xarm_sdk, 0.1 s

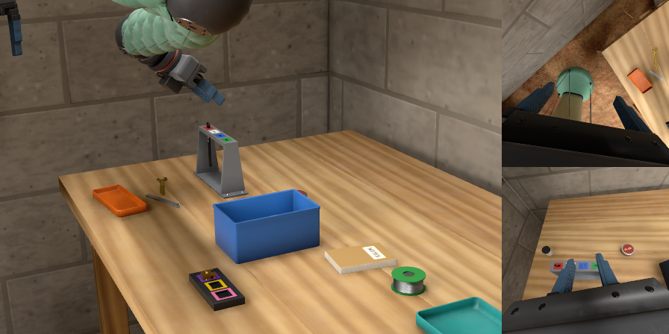R 575 -500 203, 61 -39 -69, -49 -87 6, 39. L 440 -52 305, 0 0 -100, 0 -100 0, 110. Camera -733 -1264 554, 84 44 -32, 45 -89 -3
right.set_servo_cartesian([574.7, -499.6, 203.0, 174.9, -46.3, -25.7])
right.set_gripper_position(298)
left.set_servo_cartesian([439.9, -52.0, 305.4, -179.8, 0.2, 0.0])
left.set_gripper_position(850)

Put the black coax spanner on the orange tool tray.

right.set_servo_cartesian([598.0, -468.0, 185.0, 176.5, -53.7, -31.4])
left.set_servo_cartesian([441.3, -50.8, 304.7, -179.8, 0.3, 0.1])
